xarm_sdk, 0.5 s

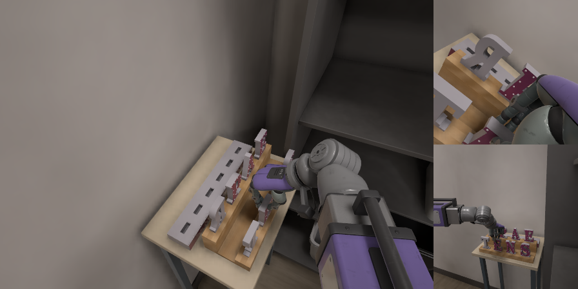R 402 -427 109, 0 0 -100, 100 10 0, 11, tips 15 34 121, 23 61 122, 6 60 122, -8 30 73, -17 30 64. Base. Camera 268 -102 673, 45 -54 -71, -81 -58 -7
arm.set_servo_cartesian([402.4, -427.0, 108.7, 179.9, 0.1, 95.5])
arm.set_gripper_position(104)
arm.move_thumb(15.4, 34.3, 121.4)
arm.move_index(23.2, 61.0, 122.5)
arm.move_middle(6.3, 60.4, 122.5)
arm.move_ring(-8.2, 30.0, 72.7)
arm.move_little(-16.7, 30.1, 64.0)
base.move(0.0, 0.0, 0.0)

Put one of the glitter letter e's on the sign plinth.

arm.set_servo_cartesian([405.9, -424.3, 165.8, 180.0, 0.1, 95.5])
arm.set_gripper_position(0)
arm.move_thumb(16.9, 47.5, 116.8)
arm.move_index(22.3, 54.4, 120.6)
arm.move_middle(5.7, 52.7, 119.5)
arm.move_ring(-8.0, 28.1, 65.5)
arm.move_little(-16.5, 30.8, 58.4)
base.move(0.1, 0.1, 0.0)
